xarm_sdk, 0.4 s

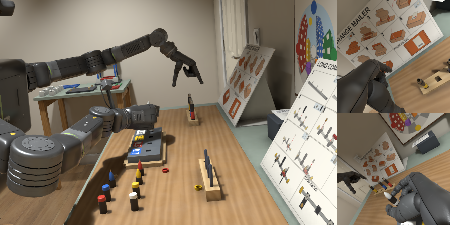R 491 94 114, 7 98 -20, 100 -7 0, 10, tips 15 29 124, 16 65 125, 6 42 72, -10 40 64, -22 39 58. L 644 418 139, 0 0 -100, -100 0 0, 71, tips 16 12 123, 16 -104 124, 6 -44 74, -10 -40 66, -22 -39 60. Base. Camera 581 -996 371, -2 97 -24, 100 0 -10
right.set_servo_cartesian([491.1, 93.8, 113.7, -179.1, -78.4, 84.8])
right.set_gripper_position(90)
right.move_thumb(15.2, 28.7, 124.0)
right.move_index(15.5, 65.3, 125.3)
right.move_middle(6.4, 42.2, 72.5)
right.move_ring(-9.5, 40.1, 63.7)
right.move_little(-21.7, 39.3, 57.6)
left.set_servo_cartesian([644.0, 417.5, 139.1, 179.8, 0.1, -90.2])
left.set_gripper_position(628)
left.move_thumb(15.6, 12.1, 122.8)
left.move_index(15.5, -104.1, 124.3)
left.move_middle(6.4, -43.6, 74.2)
left.move_ring(-10.1, -40.1, 65.7)
left.move_little(-21.5, -39.1, 59.6)
base.move(0.0, 0.0, 0.0)

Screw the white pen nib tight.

right.set_servo_cartesian([493.3, 93.4, 113.1, -179.9, -80.1, 86.0])
right.set_gripper_position(93)
right.move_thumb(15.3, 28.9, 124.0)
right.move_index(15.4, 65.1, 125.2)
right.move_middle(6.5, 43.9, 74.3)
right.move_ring(-9.5, 40.1, 65.5)
right.move_little(-21.3, 39.3, 59.5)
left.set_servo_cartesian([644.1, 417.9, 139.2, 179.8, 0.1, -90.2])
left.set_gripper_position(632)
left.move_thumb(15.5, 12.2, 122.8)
left.move_index(14.7, -105.0, 123.7)
left.move_middle(6.4, -43.6, 74.3)
left.move_ring(-10.2, -40.1, 65.6)
left.move_little(-21.1, -39.3, 59.0)
base.move(0.0, 0.1, 0.0)
